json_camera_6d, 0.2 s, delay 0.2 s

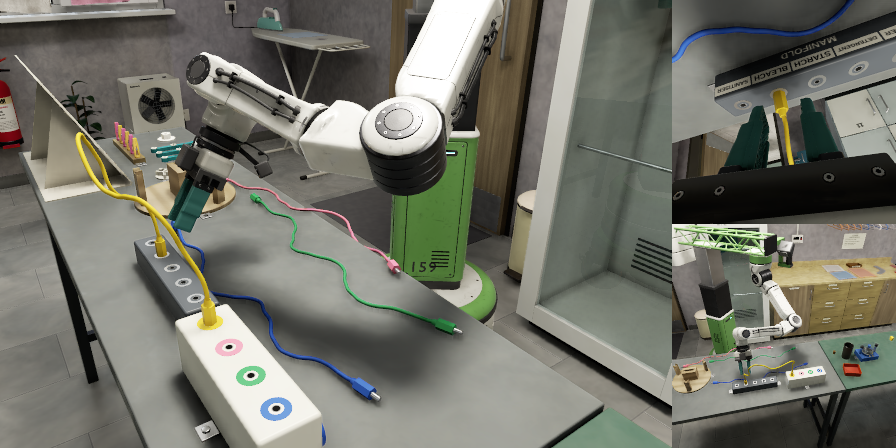R -252 -8 891, -45 89 8, 46 30 -84, 34. Base. Camera 1300, 0 -90 -43
{"arm": {"position": [-0.252, -0.008, 0.891], "rotation": [0.768, 0.340, 0.542, 0.457, 0.302, -0.837], "gripper": 0.034}, "base": [0.000, 0.000, 0.000]}

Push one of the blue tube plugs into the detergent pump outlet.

{"arm": {"position": [-0.195, -0.007, 0.837], "rotation": [0.926, 0.218, 0.310, 0.260, 0.230, -0.938], "gripper": 0.034}, "base": [0.000, 0.000, 0.000]}
